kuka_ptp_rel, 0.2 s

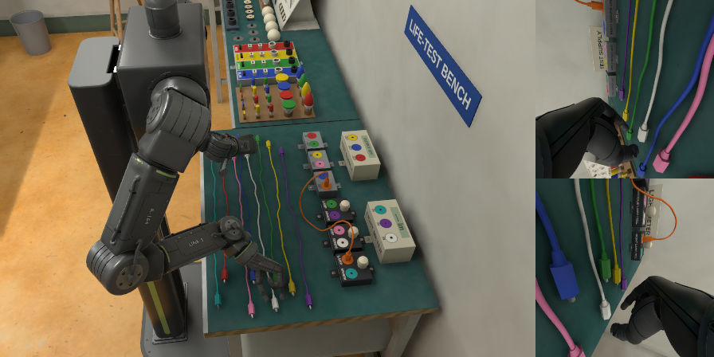R joints -38 30 -25 117 -56 -68 39, 242 -315 37, 6 -74 -67, 100 8 0, 14, tips 12 21 104, 13 58 106, 6 37 62, -8 34 55, -18 33 50. L joints -40 11 -26 114 -70 -70 36, 219 244 36, -4 74 -67, -100 -5 0, 14, tips 13 -21 104, 13 -57 105, 6 -37 62, -9 -34 56, -18 -32 50. Torso joints 863. Base. Camera 157 -894 1050, 8 70 -71, 99 -12 0

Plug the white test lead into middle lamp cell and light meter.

R: PTP_REL {A1 2.58, A2 -3.22, A3 -0.04, A4 -3.37, A5 1.60, A6 -0.76, A7 -2.52}
R: GRIP(13.7)
L: PTP_REL {A1 1.51, A2 -0.24, A3 0.38, A4 -2.63, A5 2.60, A6 0.75, A7 -2.14}
